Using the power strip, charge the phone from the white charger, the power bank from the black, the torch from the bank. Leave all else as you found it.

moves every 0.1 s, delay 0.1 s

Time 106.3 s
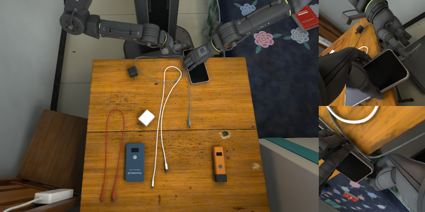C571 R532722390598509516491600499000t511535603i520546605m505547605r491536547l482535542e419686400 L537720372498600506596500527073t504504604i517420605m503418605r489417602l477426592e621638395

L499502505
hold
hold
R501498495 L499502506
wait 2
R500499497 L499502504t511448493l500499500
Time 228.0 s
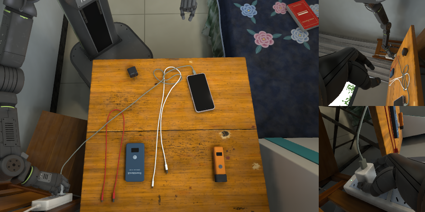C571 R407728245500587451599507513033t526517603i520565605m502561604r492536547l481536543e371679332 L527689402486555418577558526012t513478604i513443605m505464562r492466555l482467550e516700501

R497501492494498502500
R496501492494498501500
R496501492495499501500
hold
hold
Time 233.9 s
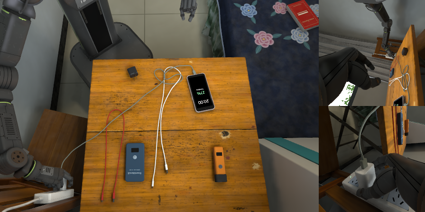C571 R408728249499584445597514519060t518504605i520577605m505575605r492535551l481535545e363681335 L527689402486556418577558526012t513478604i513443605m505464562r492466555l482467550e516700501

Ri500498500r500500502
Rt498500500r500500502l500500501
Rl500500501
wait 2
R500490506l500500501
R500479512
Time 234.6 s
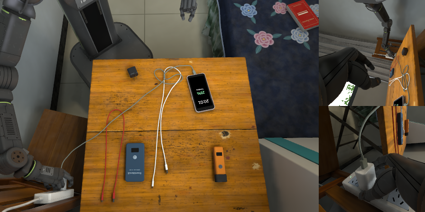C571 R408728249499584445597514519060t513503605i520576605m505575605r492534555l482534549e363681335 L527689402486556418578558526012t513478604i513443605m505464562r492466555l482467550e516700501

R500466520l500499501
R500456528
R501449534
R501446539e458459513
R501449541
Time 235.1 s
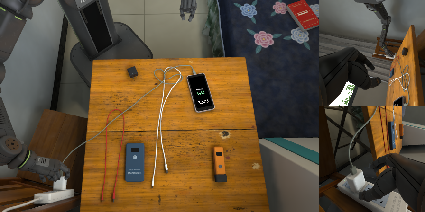C571 R408717255499583445597514519060t513503605i520575605m505575605r492534555l482533550e352675339 L527689402486556418578558526012t513478604i513443605m505464562r492466555l482467550e516700501

R501456542
R503466537e473448512
R504474531e483469510
R504484520
hold
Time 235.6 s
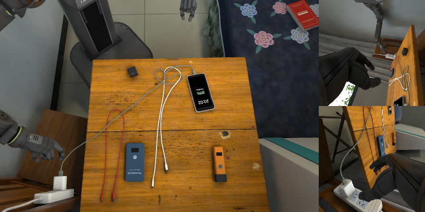C571 R408699271499583445597514519060t513503605i520575605m505575605r492534555l482533550e339655344 L527689402486556418577558526012t513478604i513443605m505464562r492466555l482467550e516700501

hold
hold
hold
hold
Ri500501500
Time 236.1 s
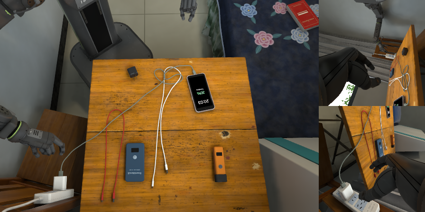C571 R409697273499584445597514519060t513503605i520575605m505575605r492534555l482533550e338655345 L527689402486556418577558526012t513478604i513443605m505464562r492466555l482467550e516700501

Rt500497500i498504500m499489497
Rt500492500i496509500m499471485
Rt500488499i494511499m500466469
Rt500490498i495508498m501475466
Rt500494499m501489476
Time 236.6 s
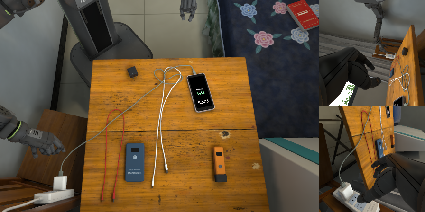C571 R409697273499584445597514519058t513495605i516585605m504547589r492534555l482533550e338655345 L527689402486556418578558526012t513478604i513443605m505464562r492466555l482467550e516700501

hold
Rm500499495
Rm500500496
hold
hold
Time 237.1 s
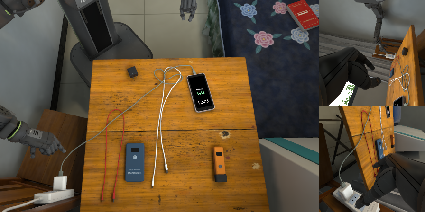C571 R409697273499584445597514519059t513489603i513585605m505536563r492534555l482533550e338655345 L527689402486556418578558526012t513478604i513443605m505464562r492466555l482467550e516700501

Re501505500
Re502511500
R501499501t500506501i500499500e503518501
R506500496498503498500t500512501i500493500e505513498
R513500488497508496500t500516501i500490500e509509493
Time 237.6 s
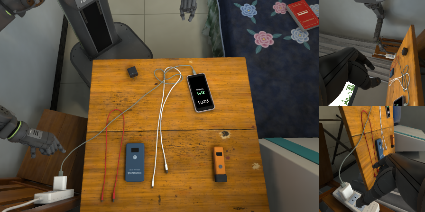C571 R409697273499584445597514519057t513491603i513584605m505536562r492534555l482533550e338658346 L527689402486556418578558526012t513478604i513443605m505464562r492466555l482467550e516700501

R523502478495513493500t500513500i500492499e516517489
R532503469493517491500t500513500i500491499
R540505462492518490500t500513500i500489500
R546507457492517490500t500512500i500487500
R549511455494514491500t500506500
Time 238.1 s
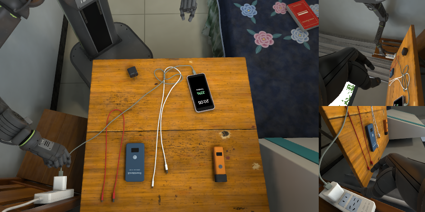C571 R419698262496580440600504499024t513514604i513566605m505536562r492534555l482533550e346668341 L527689402486556418578558526012t513478604i513443605m505464562r492466555l482467550e516700501

R550515455495510493500t501508498i501490498m500500499r500500499l501500499
R549519455495506496500t500498500i499499500m500501500r499500500l501500500
R548522456495502499500t500502500i499498500m500500501
R544524460495498501500t501516496i502484496m500500499r500500499l500500499
R539525465494496503500t500499500i500500501m500500501r500500501l500501500
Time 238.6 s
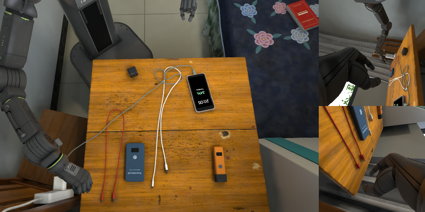C571 R438706243495576435599497488014t513521604i513558605m505536562r491534555l482533550e371681332 L527689402486556418578558526012t513478604i513443605m505464562r492466555l482467550e516700501

R532522472495495503500t500504499i500496499m500501500r501500500
R524518478495496503500t499493502i498508502m500500501r500500501l500500501
R515512486497497502500
hold
hold
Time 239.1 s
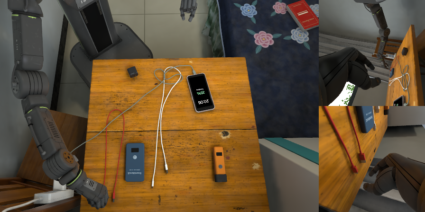C571 R449713232496572431600500494012t513522604i513556605m505537563r492534556l482533550e392680328 L527689402486556418577558526012t513478604i513443605m505464562r492466555l482467550e516700501

hold
R500500501
R500500501
R500501503500499500500
R500505508499498500500
R500509514499496500500
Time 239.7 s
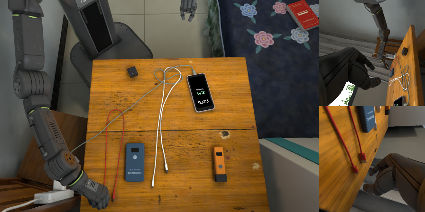C571 R449714232496572431600500495013t512521604i513557606m505537563r492534556l482533550e394679327 L527689402486556418577558526012t513478604i513443605m505464562r492466555l482467550e516700501

R500513519499494500500
R500515519500494500500
R499515514
R499514508
R500509504
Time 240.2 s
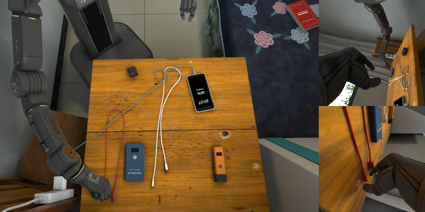C571 R449719238500572430600500501013t512521604i513557606m505537563r492534556l482533550e389684330 L527689402486556418577558526012t513478604i513443605m505464562r492466555l482467550e516700501

hold
hold
hold
Rt501502500i501497500
Rt501505500i501494500
hold
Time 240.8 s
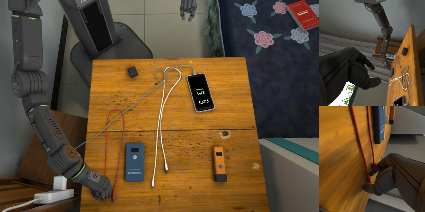C571 R450721239501572430600500501013t512521604i512557606m505537563r492534556l482533550e389685331 L527689402486556418577558526012t513478604i513443605m505464562r492466555l482467550e516700501

Rt501505500i501493500
Rt500504500i501492499
Rt500504500i501492499
Rt500504500i501491499
Rt500504500
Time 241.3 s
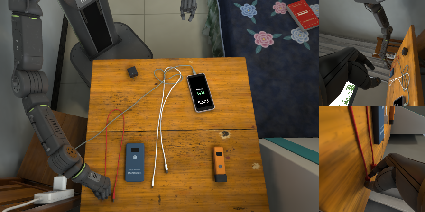C571 R450721239501572430600500501002t513529604i513550606m505536563r492534556l482533550e389685331 L527689402486556418577558526012t513478604i513443605m505464562r492466555l482467550e516700501

Rt500504500i501492499
Rt500505500
Rt500503499i501493498
Rt501508497i502490497m500500498r500500498l500500498
Rt502512495i503486495m500500497l501500498
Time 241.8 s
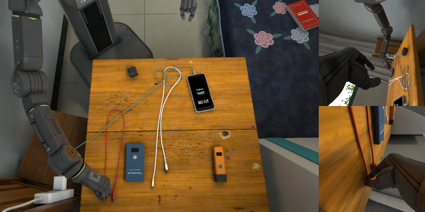C571 R450721239501572430600500501000t512531605i514546606m505536562r492534556l482533550e389685331 L527689402486556418577558526012t513478604i513443605m505464562r492466555l482467550e516700501

Rt502513495i502487495r500500497l501500498
Rt502514495i502485494m500500497l501500498
Rr500500498
Rm500500497r500500498l500500498
hold
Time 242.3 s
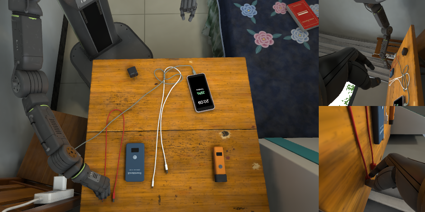C571 R450720239501571430600500501000t513532604i515545606m505537558r492534552l483533547e389685331 L527689402486556418577558526012t513478604i513443605m505464562r492466555l482467550e516700501

Rm500500497r500500498l500500498
R498499501
R498489502m500500498r500500498l500501498
R498482505500504501500
R498481510500510500500t502511496i500487495m500501498r500501498
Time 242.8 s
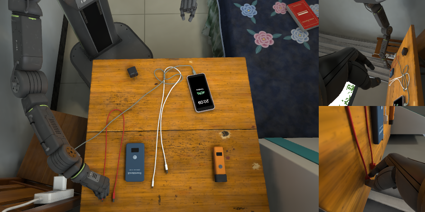C571 R449719239501572430600500501000t513532604i516545606m505537554r492533549l482534544e388685331 L527689402486556418577558526012t513478604i513443605m505464562r492466555l482467550e516700501

R497486517500516500500t502507498i499491497l500501499
R497492521500521500500i500492497m500501500r500501500
R497496523499523500500m500500502r500501501l500500501
R497497523499525500500t502509497
R496498523499525499500t502512496i501492497
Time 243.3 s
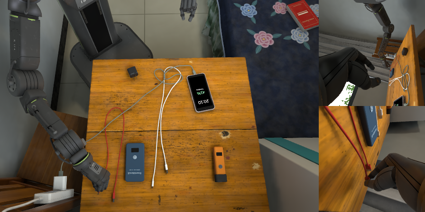C571 R448715246484572432597501478000t513530605i514544606m505537554r492535549l482534544e383688333 L527689402486556418577558526012t513478604i513443605m505464562r492466555l482467550e516700501

R496498523499526499500t502514495i501492497r499501499
R495498523499526500500i502491497m500500499l500501499
R496498523499526500500t502515495i502489496m500500498r500501498
R495498523499526500500l500501499
R496498523499525500500t502515495
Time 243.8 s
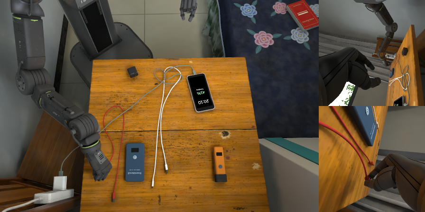C571 R446715255462571441584500445000t513530605i514543606m505537553r491536548l481535544e385695338 L527689402486556418577558526012t513478604i513443605m505464562r492466555l482467550e516700501

R496499522500524500500
R496503519500521500500
R497509515500516500500
R498516510500510501500t502514496i501491497l500500499
R499519506t502510497i501494498
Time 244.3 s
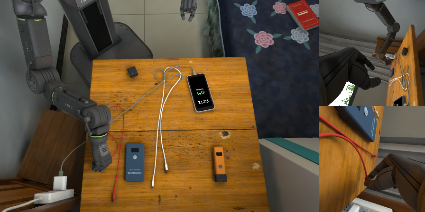C571 R444716263447571454565499424000t513530605i514543605m505537553r492536547l481535543e392700342 L527689402486556418577558526012t513478604i513443605m505464562r492466555l482467550e516700501

R499514502t502509497i501495498m500500501r500500501l501499501
R499507501500501500500t502510497m500500502r500499502
Rt501510497l501499502
Rm500500502
hold
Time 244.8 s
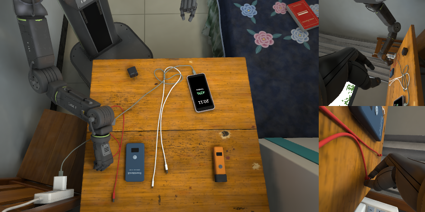C571 R444720264445571456562500422000t514530605i514544606m505537555r492535549l482534544e393701343 L527689402486556418577558526012t513478604i513443605m505464562r492466555l482467550e516700501

Rt501509498i501496499r500500501
Rt500504499i500498500
Rt500499500i500501500m500500499r500500499
Rt500498500r500500499
Rt500498500i500502501
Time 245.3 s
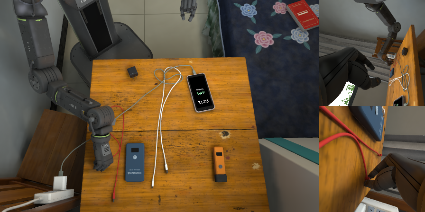C571 R444720264445571456562500422000t514528605i514544606m505537555r492535549l482534545e393701343 L527689402486556418577558526012t513478604i513443605m505464562r492466555l482467550e516700501

Rt500499500i499504501
Rt500497499i499507500
Rt500493499i499511499m500499504r500500502l500499502
Rt499495499i499509499m500500502l500498502
Rt499498500m500498504r500498503l500498503
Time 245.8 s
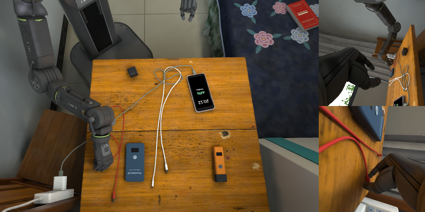C571 R444720264445571456562500422009t514523605i513552606m505537557r492535550l482533546e393701343 L527689402486556418577558526012t513478604i513443605m505464562r492466555l482467550e516700501

Rt499501500i499502500m500499503r500498503
Rm500499503
Rm500500502r500500502l501500501
Ri500499500
Rm500501501r500500501
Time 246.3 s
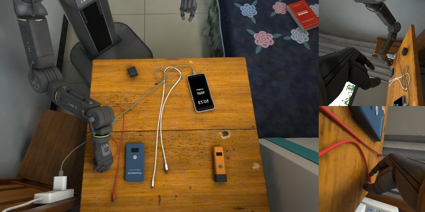C571 R444720264445571456562500422010t513523605i512556605m505535561r492533554l482532548e393701343 L527689402486556418577558526012t513478604i513443605m505464562r492466555l482467550e516700501

Rm500501501r500500501l500501501
hold
R500497500m500501501r500501501
R500491500l500500501
R500483500
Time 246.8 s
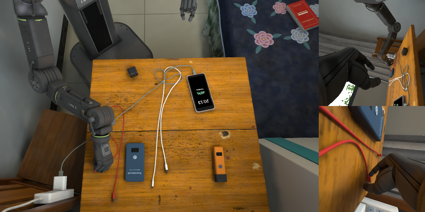C571 R444720264445571456562500422011t513523605i513556605m505536562r492534555l482533550e393701343 L527689402486556418577558526012t513478604i513443605m505464562r492466555l482467550e516700501

R500476501e507499499
R500473501e519507508
R500475501e528513515
R498481500e528513516
Re519508511
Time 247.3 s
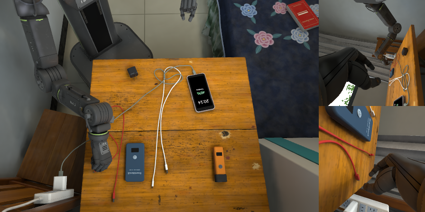C571 R444711264445571456562500422011t512523605i513555605m505537562r492534555l482532550e397702345 L527689402486556418577558526012t513478604i513443605m505464562r492466555l482467550e516700501

R498494500
hold
hold
hold
hold
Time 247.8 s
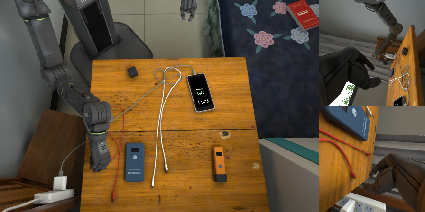C571 R444709264445571456562500422011t512523605i513555605m505537562r492534555l482533550e402704347 L527689402486556418577558526012t513478604i513443605m505464562r492466555l482467550e516700501

Rt500498501i500504501m500500502
Rt500489502i500514502m499501514r500498507l500500502
Rt500477501i501524501m498516533r498505529l501498515
Rt500472498i504525498m497544538r497533545l498515536
Rt500477497i503519497m499546527r496554537l494544536
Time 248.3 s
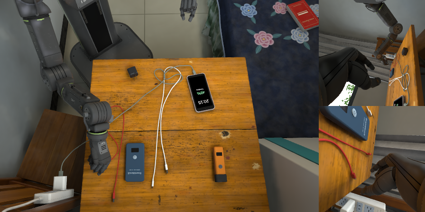C571 R444709264445571456562500422040t512507606i513575607m504544588r492534576l483530561e402704347 L527689402486556418577558526012t513478604i513443605m505464562r492466555l482467550e516700501

Ri504510497m500533510r497547516l492553518
Rm501517500r502524501l496536501
Rr502511498l500516495
Rm500504499
R500500501l500504498
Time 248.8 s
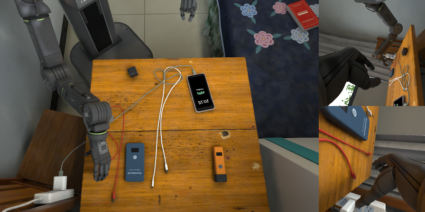C571 R444709264445571456562500422081t512489603i518589604m504588605r489587603l476584588e402704347 L527689402486556418577558526012t513478604i513443605m505464562r492466555l482467550e516700501

R504500501503496499500r500501500
R510500501506491497500
R518500501510485495500
R524501501513480493500
R529501501516476492500
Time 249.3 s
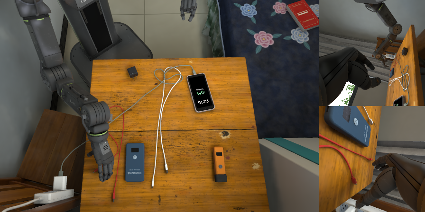C571 R447709264450574456568502427081t512489603i518589604m503589605r490590602l476588586e402704346 L527689402486556418577558526012t513478604i513443605m505464562r492466555l482467550e516700501

R531501500518474491500
R533501500519473491500
R535501500519472491500
R535501500519472490500e510471477
R535501500519472490500e508464473
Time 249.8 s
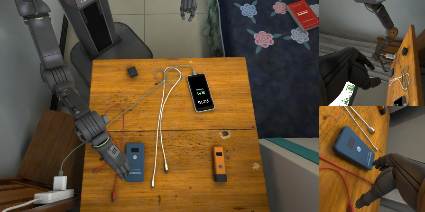C571 R462711264476590464591508460081t512489603i518589604m503589605r490590602l476588586e407698341 L527689402486556418577558526012t513478604i513443605m505464562r492466555l482467550e516700501

R532501500518473490500e508460473
R529501499517476491500e513457475
R524500499514480492500e515460480
R518499499511485494500
R510499499507490496500
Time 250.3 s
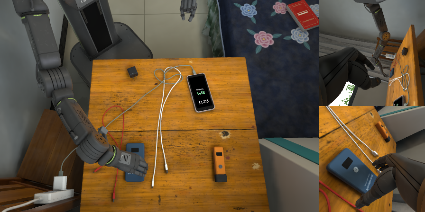C571 R475712264495598480600504492081t512489603i518589604m503589605r490590602l476588586e411683331 L527689402486556418577558526012t513478604i513443605m505464562r492466555l482467550e516700501

hold
hold
R500499501
hold
hold
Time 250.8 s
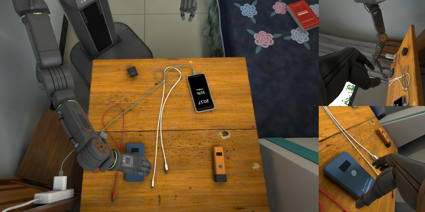C571 R477712264500599486600500501081t512489603i518589604m503589605r490590602l476588586e414677329 L527689402486556418577558526012t513478604i513443605m505464562r492466555l482467550e516700501

hold
hold
R498506508
R498513514e486515503
R498520514
R498523510501500499500
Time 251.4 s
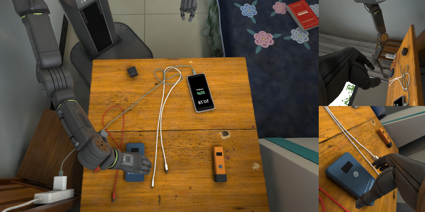C571 R477714266500599485600500501081t512489603i518589604m503589605r490590602l476588586e413679330 L527689402486556418577558526012t513478604i513443605m505464562r492466555l482467550e516700501

R499518505
hold
R499503501500500500500
hold
hold
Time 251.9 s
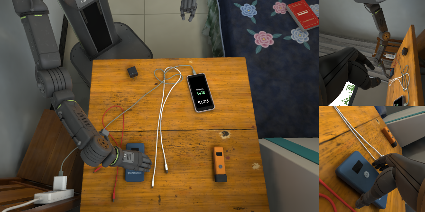C571 R477720268501599486600500501081t512489603i518589604m503589605r490590602l476588586e411682331 L527689402486556418577558526012t513478604i513443605m505464562r492466555l482467550e516700501

Rt500507501i500494501m500497500r500497500l500498501
Rt500510501i500490501m500495500r500495500l501497502
Rt500509501i500491501m500495500
Rt500507500i500493500m500495500r500496500
Rt500506500i500493500m500495500r500496500l500497501
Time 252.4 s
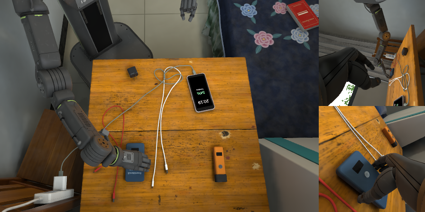C571 R477720268500599486600500501074t512497604i518581605m503586605r490586602l476586587e410683331 L527689402486556418577558526012t513478604i513443605m505464562r492466555l482467550e516700501

Rt500503500i500498500m500495500r500496500l500497502
Rt500501500m500495500r500496500
Rm500495500r500496500
Rm500495500r500496500l500499501
Rt501518500i500490501m500497500r500492500l500495502
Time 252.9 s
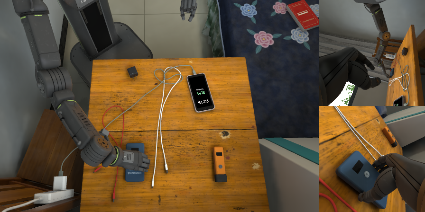C571 R477720268500599486600500501066t513500604i518578605m504578605r490580602l477582589e410683331 L527689402486556418577558526012t513478604i513443605m505464562r492466555l482467550e516700501

Rt502536496i499481500m500493500l500492503
Rt503550488i499474498m500488499
Rr500494500
Ri500473497m500487499l500500499
Ri500472497
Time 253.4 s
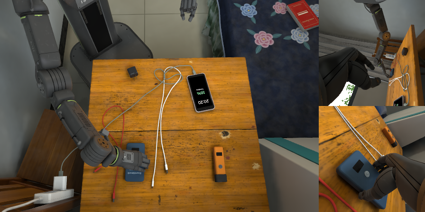C571 R477720268500599486600500501062t513503605i517577605m503578605r489577602l477572593e410682331 L527689402486556418577558526012t513478604i513443605m505464562r492466555l482467550e516700501

hold
hold
R500489501
R499478502e494493495
R495469511e480495494
